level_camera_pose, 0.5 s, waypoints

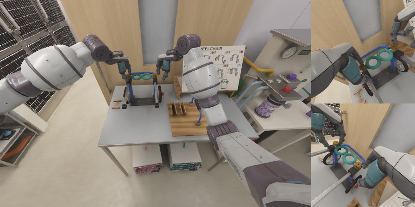R 34 409 633, -19 98 -7, -47 -3 88, 27, tips 21 24 153, 22 89 155, 9 54 93. L -175 408 622, 20 98 1, -12 3 -99, 29, tips 21 -24 153, 21 -93 155, 8 -54 93. Head -3 47. Camera 1536, 0 73 68, 100 0 0
R508602408481598493453497588027t500500500i500500500m500500500 L456602405520598501488503401029t500500500i500500500m500500500 E500500

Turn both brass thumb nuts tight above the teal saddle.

R500602405481598493453497588028i500502500 L451602401520598500487503401029i500502499
